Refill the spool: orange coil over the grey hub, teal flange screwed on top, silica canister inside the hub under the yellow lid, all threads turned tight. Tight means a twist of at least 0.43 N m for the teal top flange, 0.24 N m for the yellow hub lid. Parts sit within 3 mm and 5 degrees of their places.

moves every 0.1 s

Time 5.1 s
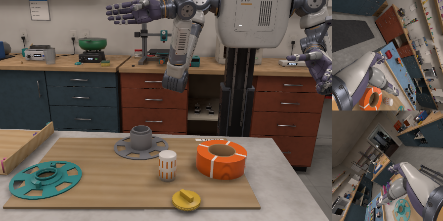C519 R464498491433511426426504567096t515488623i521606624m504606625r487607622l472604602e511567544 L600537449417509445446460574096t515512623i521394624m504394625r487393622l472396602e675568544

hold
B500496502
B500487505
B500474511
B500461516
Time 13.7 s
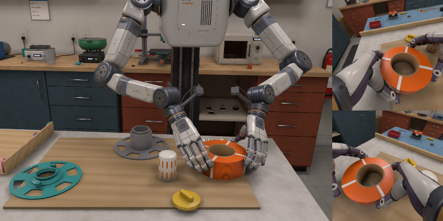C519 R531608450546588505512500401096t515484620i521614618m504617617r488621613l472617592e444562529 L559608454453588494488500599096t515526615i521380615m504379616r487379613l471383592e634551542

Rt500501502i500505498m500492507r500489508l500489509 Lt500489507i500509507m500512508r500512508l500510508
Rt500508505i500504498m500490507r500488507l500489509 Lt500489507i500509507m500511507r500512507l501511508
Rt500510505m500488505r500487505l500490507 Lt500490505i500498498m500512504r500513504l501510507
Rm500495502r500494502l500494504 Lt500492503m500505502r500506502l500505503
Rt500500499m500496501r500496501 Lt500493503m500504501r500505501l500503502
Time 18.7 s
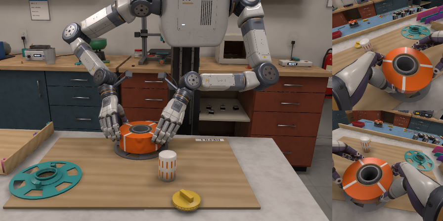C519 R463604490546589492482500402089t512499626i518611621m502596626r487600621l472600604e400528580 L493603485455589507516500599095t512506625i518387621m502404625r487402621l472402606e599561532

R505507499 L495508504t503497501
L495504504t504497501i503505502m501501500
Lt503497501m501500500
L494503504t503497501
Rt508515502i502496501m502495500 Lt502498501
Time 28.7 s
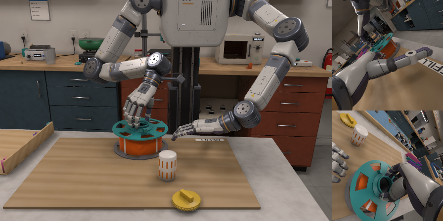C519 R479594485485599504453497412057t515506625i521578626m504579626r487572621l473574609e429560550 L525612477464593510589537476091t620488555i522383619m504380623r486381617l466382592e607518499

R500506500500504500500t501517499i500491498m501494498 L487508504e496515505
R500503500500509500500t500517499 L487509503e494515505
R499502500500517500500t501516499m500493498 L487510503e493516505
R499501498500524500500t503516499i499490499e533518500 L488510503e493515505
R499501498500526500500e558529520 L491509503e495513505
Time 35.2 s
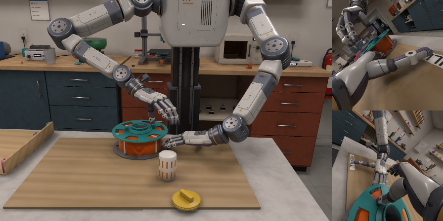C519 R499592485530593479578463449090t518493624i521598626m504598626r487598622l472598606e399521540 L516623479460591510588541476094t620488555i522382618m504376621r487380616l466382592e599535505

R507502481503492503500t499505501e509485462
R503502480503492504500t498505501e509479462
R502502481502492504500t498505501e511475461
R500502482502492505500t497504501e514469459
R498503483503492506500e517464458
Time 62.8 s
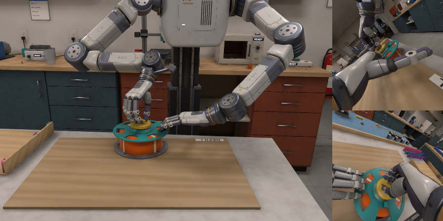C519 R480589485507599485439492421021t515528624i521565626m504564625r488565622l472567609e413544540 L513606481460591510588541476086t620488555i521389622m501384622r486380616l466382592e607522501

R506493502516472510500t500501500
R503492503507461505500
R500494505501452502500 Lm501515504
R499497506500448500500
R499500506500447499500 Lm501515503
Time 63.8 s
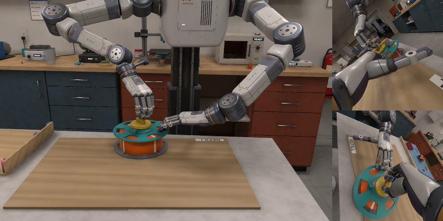C519 R480586490499600500575501433020t515529624i521565626m504564625r488565622l472567609e394507541 L513606481460591510588541476085t620488555i521390622m501384622r486380616l466382592e607522501

R496500500500468499500
R496501500500469500500
R497501500500468500500 Lm501515504
R497501500500464500500
R497500500501460500500 Li500499500
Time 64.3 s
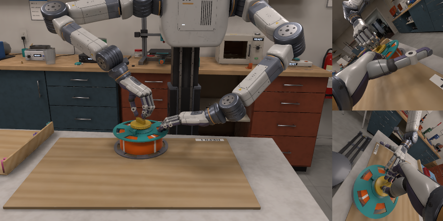C519 R478586490499600500599501485020t515529624i521565626m504564625r488565622l472567609e395506537 L513606481460591510588541476086t620488555i521390622m501384622r486380616l466382592e607522501

R496500499501456500500
R495500498500451499500
R495501497500454499500
R497503497500465500500
R498506498500482501500
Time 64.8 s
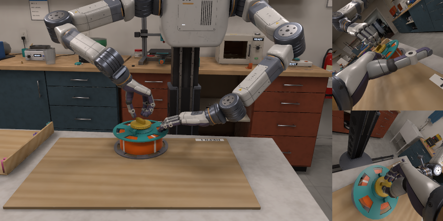C519 R476586490501600500582500557020t515529624i521565626m504564625r488565622l472567609e402515526 L513606481460591510588541476086t620488555i521389622m501384622r486380616l466382592e607522501

R499510499500498501500
R501511500501517500500
R503509501500536500500 Lm501515503
R504505501500547500500e482482526
R504501501500547500500e484480524
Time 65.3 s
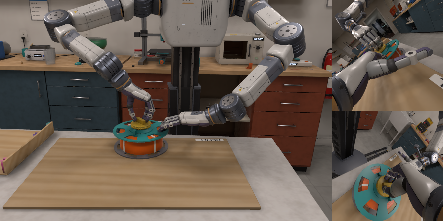C519 R477590490499600500597501523020t514529624i521565626m504564625r488566622l472567609e399512531 L513606481460591510588541476087t620488555i521388622m501384621r486380616l466382592e607522501

R504501500500544500500e488483519 Lm502516504
R504501499500539500500r500498500
R504501498500536499500t501501500r500497500
R503501498500533499500e496501513
R503501498500533499500r499497499e498510515
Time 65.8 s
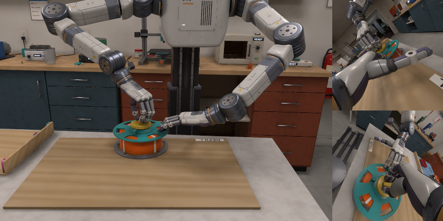C519 R479591490499600500592501462021t515529624i521565626m504564625r488566622l472567609e395508539 L513606481460591510588541476087t620488555i521388622m501384621r486380616l466382592e607522501

R503501498500534500500e500520517 Li500500499
R503501497500535500500r500497499
R502501495500540500500t501501500
R502501494500548500500 Li500499499m501516503
R502500493500552500500r500496499
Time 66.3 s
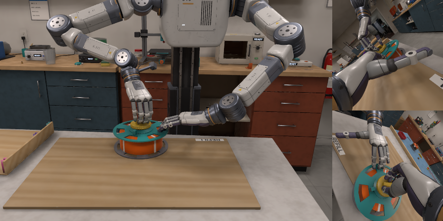C519 R481591489500600500543500410021t515529625i521565626m504564625r487566622l472567609e397521545 L513606481460591510588541476086t620488555i521389622m502384621r486380616l466382592e607522501

R501500492500554500500
R500501492500555500500
R499501493500554501500t500502500 Li500498499
R498501495501547501500r501498499
R499501496501537501500t500504499
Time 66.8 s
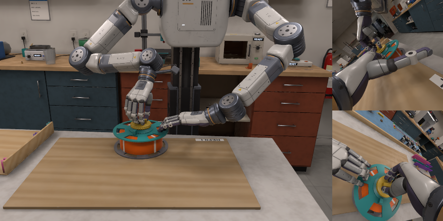C519 R481591486501600499454500411022t515528625i521565626m504564625r487564621l472567609e418551546 L513606481461591510588541476086t620488555i521389622m501384621r486380616l466382592e607522501

R500498498501518501500
R501493500500497501500r500499500 Lm502517504
R501490501500476501500t500503499
R501490503500462500500 L502508500m501517503
R501494504501453500500t499500500r500501500
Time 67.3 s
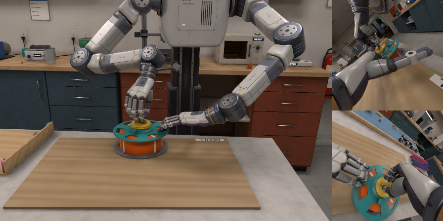C519 R481587486500600500465500406018t515531624i521565626m504564625r488563621l472567609e415548546 L513606481461591510588541476086t620488555i521388622m501384621r486380616l466382592e607522501

R501497505500448500500t500498501r500502500e450434502
R500500506500444500500
R499501507501443500500t500499500
R497500505501448499500 Li501498499
R496499503500457499500
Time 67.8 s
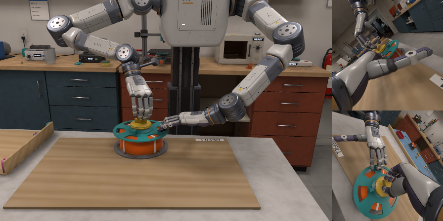C519 R481587489499600500555501417020t515529624i521565626m504564625r488565621l472567609e396517545 L513606481461591510588541476086t620488555i521388622m501384620r486380616l466382592e607522501

R497500501500463499500
R497501501500465499500 Li500498499
R496500500500466499500
R496500500500467499500 Lm501517504
R497500500500466500500 Lm501517503
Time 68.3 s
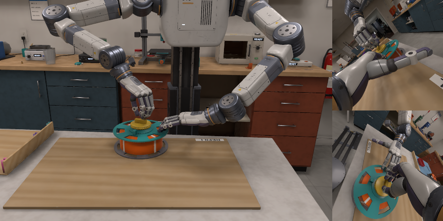C519 R479586490499600500594500465020t515529624i521565626m504564625r488565621l472567609e394509542 L513606481461591510588540476087t620488555i521388622m501384620r486380616l466382592e607522501

R497501500501460500500
R496500499501455500500
R495500498500449499500
R495500497500446500500
R496501496500444500500
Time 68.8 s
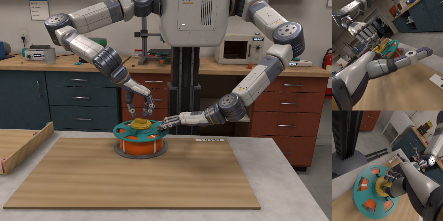C519 R476586490500600499590500543020t515529624i521565626m504564625r488565621l472567609e401518531 L513606481461591510588540476087t620488555i521388622m501384620r486380616l466382592e607522501

R496501495500444501500
R497502495500452501500e525512467
R498503496500466501500e518504475
R498503497500481501500
hold
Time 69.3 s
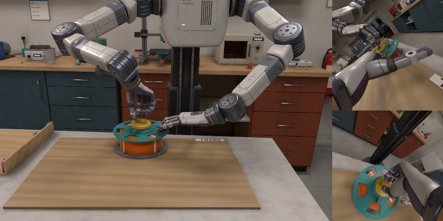C519 R475587488501600500540500592020t515529624i521565626m504564625r488565621l472567609e411524518 L513606481461591510588540476087t620488555i521388621m501384620r486380616l466382592e607522501

hold
R500501500501500501500 Li500498499m502517503
hold
R500501499500500500500
R500500499
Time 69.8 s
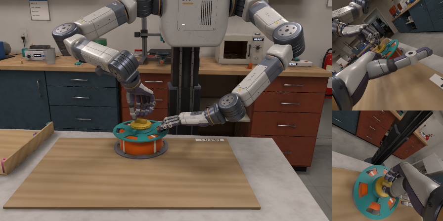C519 R475587488500600500539500592020t515529624i521565626m504564625r488565621l472567609e412524517 L513606481461592510588540476087t620488555i521387621m502384619r486380616l466382592e607522501

hold
R500504500500501500500
R500510500500504500500
R501511501500519500500
R503508503500539500500
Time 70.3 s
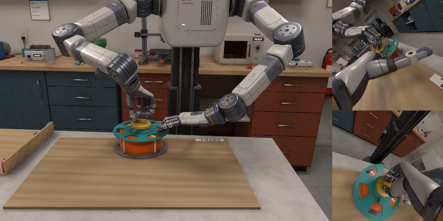C519 R475590489500600500548500588020t515529624i521565626m504564625r488565621l472567609e410525519 L513606481461592510588540476087t620488555i521387621m502384619r486380616l466382592e607522501

R503504504500552500500
R504501504500557500500
R505500502500557499500
R506501500500557499500t501501500r500498500 Li501503501m500500501
R505501499500551499500
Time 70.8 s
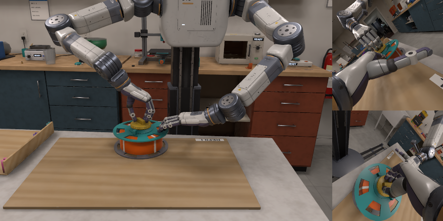C519 R478591490499600500599501511021t514529624i521565626m504564625r488567621l472567609e398516536 L513606481461592510588540476087t620488555i521388621m502383619r486380616l466382592e607522501

R504500499500543499500t502501500r499497500 Lm500501502
R503500499500537500500 Lm500503502
R504501498500535500500r500497500e496500513 Lm500504502
R504501497500535499500t500501500r500496500e499513517
R503501497500536499500e502523521 Lm500505502
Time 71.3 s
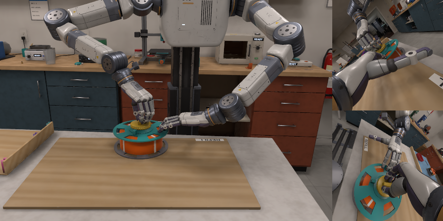C519 R480591490500600500584501446021t516528625i521565626m504564625r487565622l472567609e395514544 L513606481461592510588540476088t620488555i521387621m502382619r486380616l466382592e606522501

R503501497500539500500
R503501495500545500500
R502501493500552500500r501497499
R501501493500556500500 Lm500505502
R500500493500557501500r501498498
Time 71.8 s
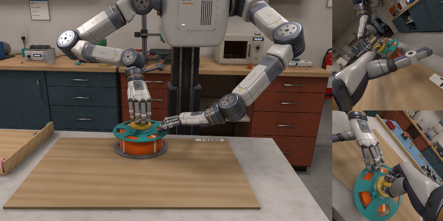C519 R481591488501600500517500402021t515528625i521565626m504564625r488564622l472567609e405538554 L513606481461592510588540476088t620488555i521387621m501382619r486380616l466382592e607522501

R499501493500557501500
R499501493501554501500t499502500r500498499
R499500495501544501500e554541494 Lm500506502
R500499497501527501500t499503499
R500495499500504501500
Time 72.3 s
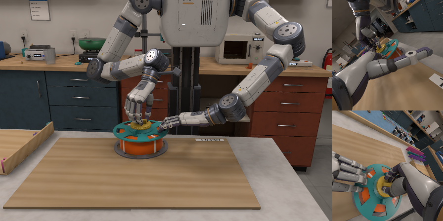C519 R481591485501600500443500418021t515528625i521565626m504564625r488565621l472567609e431562555 L513606481461592510588540476088t620488555i521387621m501382619r486380616l466382592e606522501

R501492501500484501500r499498499
R501490503500467500500t501503499
R502492504500456500500r500501500 Lm500507503
R501495505500449500500t501499501r500502501e439441497
R500498505501446500500t500498501 Li500502501
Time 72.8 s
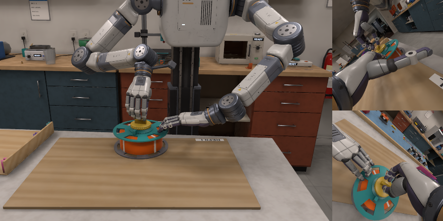C519 R481587487499600500494499400019t515531624i521565626m504564625r487564621l472567609e412547555 L513606481461592510588540476088t620488555i521388621m501382619r486380616l466382592e606522501

R499500505501444500500
R498500505500446499500
R497500504500452499500
R497500502500459499500 Lm501508503
R496500501500462499500
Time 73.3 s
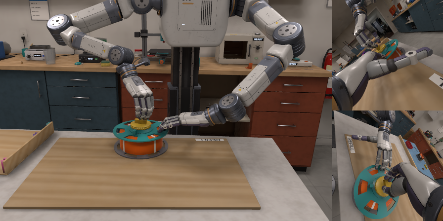C519 R480587490499600500573501432020t515529625i521565626m504564625r487565622l472567609e395517548 L513606481461592510588540476088t620488555i521387621m501382619r486380616l466382592e607522501

R496500500501463499500
R495500499501464499500
R496500499500463499500 Lm501509503
R496500500500457499500
R496500500500451500500
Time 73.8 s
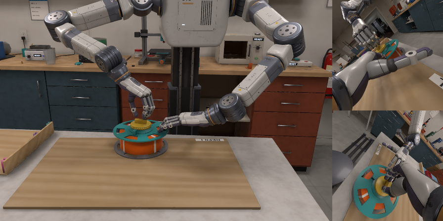C519 R478587490499600500600501493020t515529625i521565626m504564625r487565622l472567609e396515541 L513606481461592510588540476088t620488555i521387621m501382619r486380616l466382592e607522501

R496500498500447500500
R495500497500445500500
R495500495501443500500 Lm501509503
R495501495500444501500 Lm501510503
R497502495500455501500
